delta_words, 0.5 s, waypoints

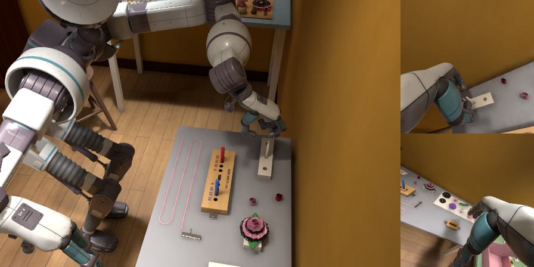R -268 671 362, 0 100 0, 96 0 -28, 119, tips 21 -14 152, 30 130 154, 6 130 155. L 194 845 871, 1 100 0, -100 1 1, 19, tips 24 -31 133, 25 -85 135, 9 -54 93. Camera 988, 0 69 72, 100 0 0

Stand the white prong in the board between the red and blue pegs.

R right 0t500500500i500500500 L right 37 down 39 away 35 ccw 2 tipleft 1 open 1t500500500i500500500m500500499
